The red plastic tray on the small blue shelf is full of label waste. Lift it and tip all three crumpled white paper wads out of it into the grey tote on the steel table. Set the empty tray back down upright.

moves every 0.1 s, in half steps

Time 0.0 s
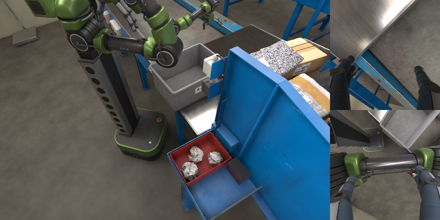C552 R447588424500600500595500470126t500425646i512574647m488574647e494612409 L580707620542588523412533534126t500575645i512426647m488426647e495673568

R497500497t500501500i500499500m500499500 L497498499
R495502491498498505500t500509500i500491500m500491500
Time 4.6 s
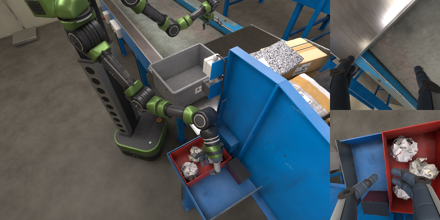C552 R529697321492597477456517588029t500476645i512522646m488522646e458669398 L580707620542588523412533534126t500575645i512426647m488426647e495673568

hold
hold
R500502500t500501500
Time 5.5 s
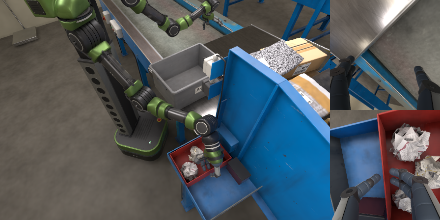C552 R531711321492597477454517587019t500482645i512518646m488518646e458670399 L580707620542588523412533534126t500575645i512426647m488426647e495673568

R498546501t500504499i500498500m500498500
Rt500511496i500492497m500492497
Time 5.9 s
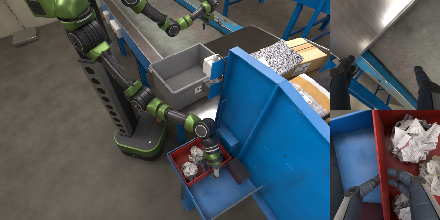C552 R531716321493597477454517587007t500489643i512513645m488513645e457671400 L580707620542588523412533534126t500575645i512426647m488426647e495673568

Rt500500503i500499502m500499502
R497498499i500497501m500497501
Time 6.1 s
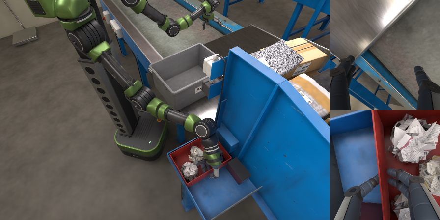C552 R531716321493597477454517587008t500488646i512513647m488513647e457671400 L580707620542588523412533534126t500575645i512426647m488426647e495673568

Rt500504500i500495500m500495500
Rt500506500i500495500m500495500
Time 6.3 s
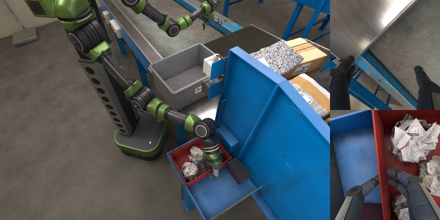C552 R531716321493597477454517587003t500490646i512510647m488510647e457671400 L580707620542588523412533534126t500575645i512426647m488426647e495673568

Ri500495500m500495500
Rt500501500i500495500m500499500
Rt500511494i500491496m500491496
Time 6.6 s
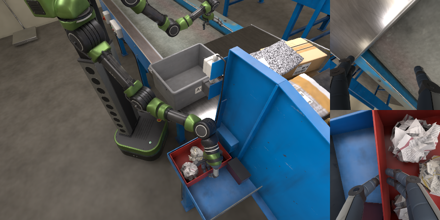C552 R531716321493597477454517587001t500491647i512509648m488509647e457671400 L580707620542588523412533534126t500575645i512426647m488426647e495673568

Rt500521487i500484491m500483491
Rt500529481i500478487m500477487
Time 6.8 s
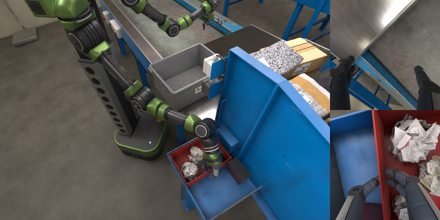C552 R531716321492597477454517587000t500493645i512507647m488508646e457671400 L580707620542588523412533534126t500575645i512426647m488426647e495673568

Rt500527482
Rt500527482i500478488m500477488
hold
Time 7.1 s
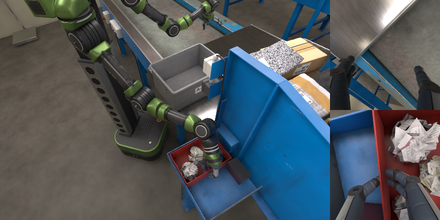C552 R531716321492597477454517587000t500493645i512507646m488508646e457671400 L580707620542588523412533534126t500575645i512426647m488426647e495673568

Rt500527483
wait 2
R496496500
hold
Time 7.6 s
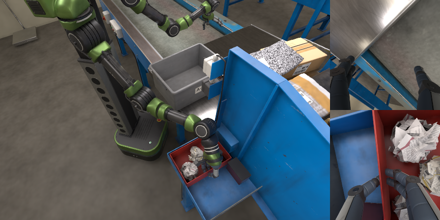C552 R531716321492597477454517587000t500493645i512507646m488508646e457671400 L580707620542588523412533534126t500575645i512426647m488426647e495673568

hold
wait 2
R498496501 L498494501
